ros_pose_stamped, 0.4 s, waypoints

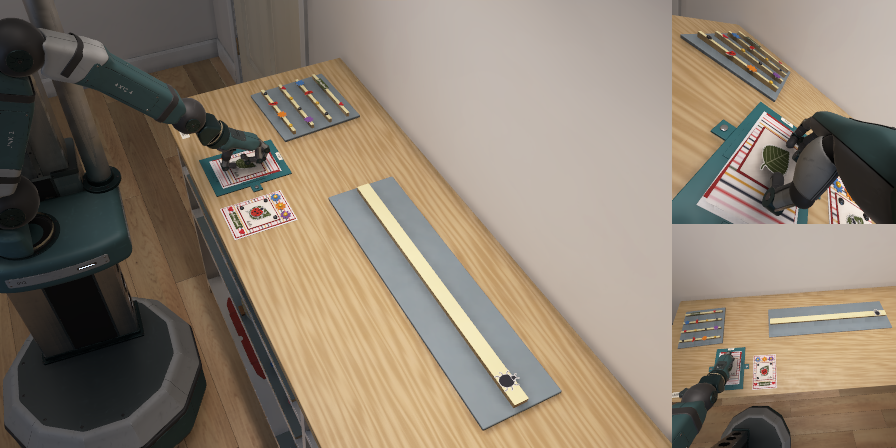R -7 503 11, -9 0 -100, 2 100 0, 27, tips 16 18 107, 16 76 107, 6 43 74. Base. Camera 1169 284 1063, -64 25 -73, 36 93 0
pose: {position: {x: -0.0067, y: 0.5030, z: 0.0108}, orientation: {x: -0.010, y: -0.999, z: -0.001, w: 0.043}}
gripper: {position: 0.0268}
thumb: {thumb_x: 0.0160, thumb_y: 0.0180, thumb_z: 0.1065}
index: {index_x: 0.0164, index_y: 0.0762, index_z: 0.1075}
middle: {middle_x: 0.0062, middle_y: 0.0435, middle_z: 0.0741}
base: {forward: 0.0000, left: 0.0000, turn_left: 0.000}

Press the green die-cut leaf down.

pose: {position: {x: -0.0068, y: 0.4990, z: 0.0121}, orientation: {x: -0.011, y: -0.999, z: -0.001, w: 0.042}}
gripper: {position: 0.0207}
thumb: {thumb_x: 0.0170, thumb_y: 0.0226, thumb_z: 0.1070}
index: {index_x: 0.0174, index_y: 0.0704, index_z: 0.1079}
middle: {middle_x: 0.0062, middle_y: 0.0435, middle_z: 0.0742}
base: {forward: 0.0001, left: 0.0000, turn_left: 0.000}
